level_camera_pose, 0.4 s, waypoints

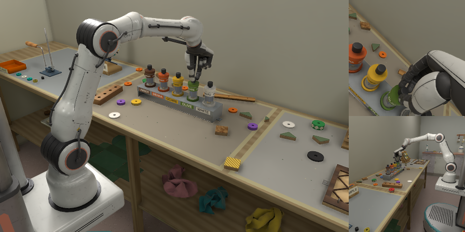R 96 538 1293, 1 100 1, 39 -2 92, 12, tips 20 49 176, 35 82 179, 9 82 177, -15 61 80, -31 59 72. Base. Camera 1518, 0 50 86, 100 -1 0
R524635573501600501539498592012t500500500i500500500m500500500r500500500l500500500 B500500500

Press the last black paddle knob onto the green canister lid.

R524634573500600500539500592000t506536486i495480493m499484493r500501500l501500500
